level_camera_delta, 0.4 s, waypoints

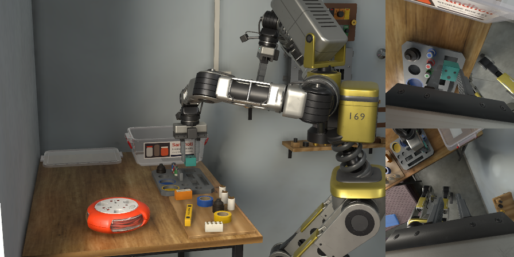R 241 272 1941, -17 99 0, 2 0 100, 30. L -5 531 1842, 1 100 0, 98 -1 21, 35. Base. Camera 594, 0 23 97, 100 -1 0

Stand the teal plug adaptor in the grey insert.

R500500500 L500518503500500500498 B500500500
